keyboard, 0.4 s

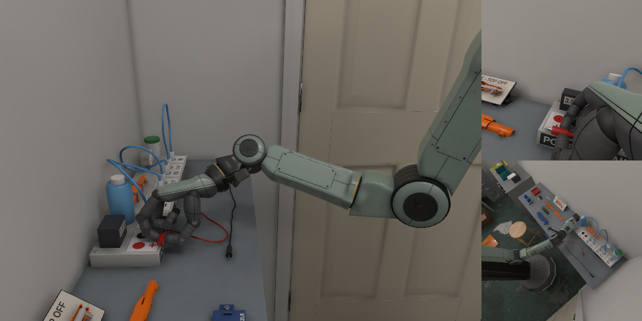R -163 442 658, -29 83 -47, -95 -30 5, 0, tips 22 44 128, 25 70 130, 8 53 83, -14 49 74. Base. Camera 467, 0 37 93, 100 0 0

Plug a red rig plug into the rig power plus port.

> a1 r4 thumb 2 15 -9 index 3 -13 -9 middle 0 0 -4 ring 0 1 -4
